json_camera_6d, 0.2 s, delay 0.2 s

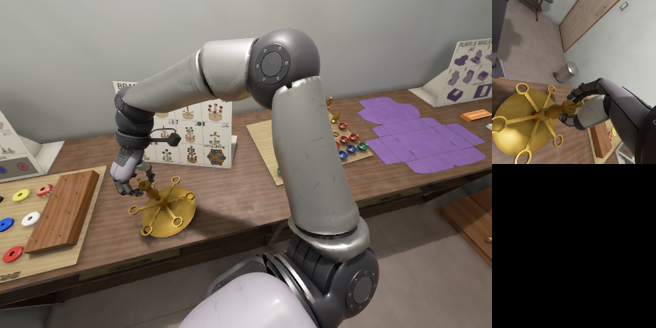R -263 55 423, 0 58 81, -53 69 -50, 26, tips 13 20 104, 20 59 106, 6 59 105, -8 34 54. Base. Head -31 54. Camera 557, 0 -59 -81
{"arm": {"position": [-0.263, 0.055, 0.423], "rotation": [0.848, 0.431, -0.308, -0.530, 0.688, -0.497], "gripper": 0.026, "thumb": [0.013, 0.020, 0.104], "index": [0.020, 0.059, 0.106], "middle": [0.006, 0.059, 0.105], "ring": [-0.008, 0.034, 0.054]}, "base": [0.000, 0.000, 0.000], "head": [-0.538, 0.941]}

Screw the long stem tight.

{"arm": {"position": [-0.263, 0.055, 0.423], "rotation": [0.988, 0.125, -0.089, -0.153, 0.800, -0.579], "gripper": 0.007, "thumb": [0.014, 0.038, 0.100], "index": [0.019, 0.052, 0.103], "middle": [0.005, 0.052, 0.103], "ring": [-0.008, 0.035, 0.051]}, "base": [0.000, 0.000, 0.000], "head": [-0.537, 0.941]}
